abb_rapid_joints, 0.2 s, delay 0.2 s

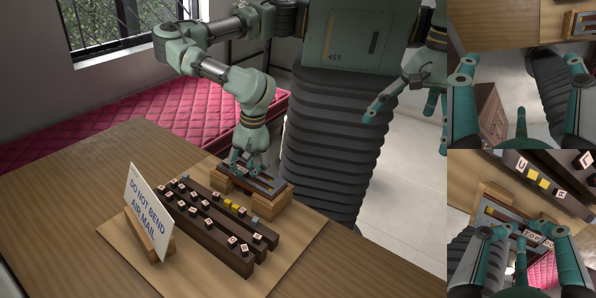R joints 86 46 -97 117 -127 100 -26, 428 -213 125, -3 -1 -100, -39 -92 2, 24, tips 0 -15 146, 20 11 147, -19 11 147. L joints 115 29 -97 102 -103 111 -54, 462 110 345, 0 0 -100, 0 -100 0, 142, tips 0 82 147, 71 -41 147, -71 -41 147. Torso joints 404. Base. Camera 1075 -83 659, -78 -24 -58, -30 95 0
T_ROB_R: MoveAbsJ [86.0,46.1,-97.4,116.8,-127.1,100.2,-26.4], vmax, fine, tool0;
T_ROB_R: g_MoveTo 24.2;
T_ROB_R: Set_thumb [0.0,-15.3,146.2];
T_ROB_R: Set_index [19.5,11.2,147.2];
T_ROB_R: Set_middle [-19.4,11.3,146.9];
T_ROB_L: MoveAbsJ [115.1,28.8,-96.9,102.0,-103.5,110.7,-53.8], vmax, fine, tool0;
T_ROB_L: g_MoveTo 142.1;
T_ROB_L: Set_thumb [0.0,82.0,146.6];
T_ROB_L: Set_index [71.1,-41.0,146.5];
T_ROB_L: Set_middle [-71.1,-41.0,146.5];
Set_torso [404.0];
Set_base [0.0,0.0,0.0];

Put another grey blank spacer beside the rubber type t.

T_ROB_R: MoveAbsJ [86.6,33.8,-97.9,95.5,-123.5,97.0,-41.4], vmax, fine, tool0;
T_ROB_R: Set_thumb [0.0,-15.4,146.2];
T_ROB_R: Set_index [19.8,10.6,147.1];
T_ROB_R: Set_middle [-19.6,11.5,146.9];
T_ROB_L: MoveAbsJ [115.1,28.8,-96.8,102.0,-103.5,110.7,-53.7], vmax, fine, tool0;
Set_base [-0.1,0.0,0.0];
